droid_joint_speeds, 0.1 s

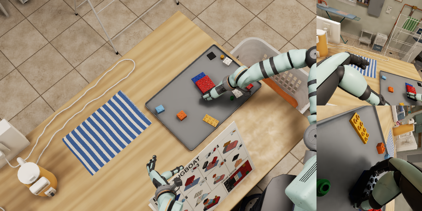R joints 64 96 -78 109 85 -23 -17, 513 -397 20, 35 -28 -89, 62 79 0, 58, tips 10 4 104, 17 75 105, 3 75 105. L joints 97 62 -52 94 120 -65 99, 546 45 362, -15 -84 -53, -98 6 19, 81, tips 13 10 103, 18 -89 104, 3 -90 105. Torso joints 225. Base. Camera 355 363 1701, 20 -35 -92, -94 -34 -8

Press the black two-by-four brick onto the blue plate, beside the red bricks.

[0.06, 0.10, 0.04, 0.10, 0.06, -0.09, 0.03, 0.44, -0.011, -0.093, 0.000, 0.001, 0.060, 0.000, -0.001, 0.030, 0.000, 0.00, 0.04, 0.01, 0.05, 0.00, 0.01, 0.02, 0.00, 0.000, 0.000, 0.000, 0.000, 0.000, 0.000, 0.000, 0.000, 0.000, 0.001, 0.000, 0.000, 0.00]
